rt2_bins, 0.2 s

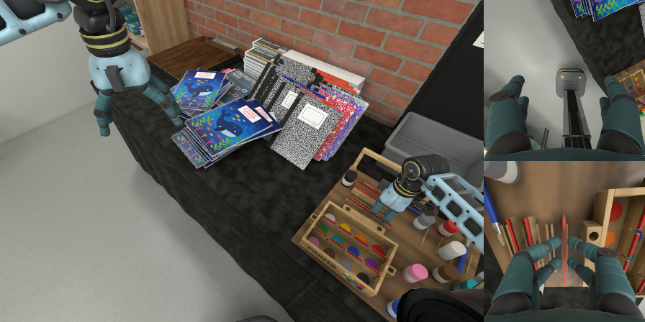R 353 -504 67, 0 1 -100, -56 83 0, 8, tips 19 -12 131, 19 12 131, -19 12 131, -19 -13 131. L 503 96 427, 0 0 -100, 0 -100 0, 112, tips 19 66 131, 19 -66 131, -19 -66 131, -19 66 131. Base. Camera 128 -18 718, 62 -13 -78, -21 -98 0

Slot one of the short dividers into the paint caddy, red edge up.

0 128 128 125 128 128 128 234 128 128 128 128 128 128 128 128 128 128 128 128 128 128 128 128 128 128 0 128 128 128 128 128 128 128 128 128 128 128 128 128 128 128
